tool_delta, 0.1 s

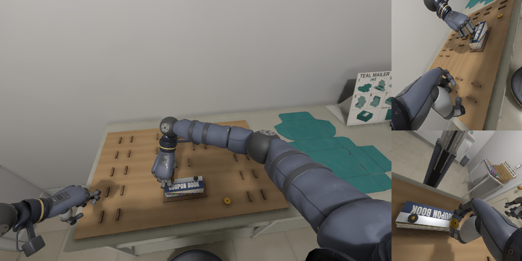R -99 597 285, 0 100 0, -24 0 -97, 21, tips 14 26 124, 24 63 125, 6 62 125, -10 40 66, -22 39 59. L -354 564 165, 0 100 0, -53 0 -85, 18, tips 17 -24 106, 17 -70 108, 6 -44 74, -10 -41 66, -21 -39 60. Base. Camera 1550, 0 73 68, 100 0 0

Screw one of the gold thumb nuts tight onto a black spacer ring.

R501499501500500543498t501502500i500500500m500498500r500500500l501500499 L501499500500500500501t499500500i500500500m500500500r500500500l500500500 B500500500
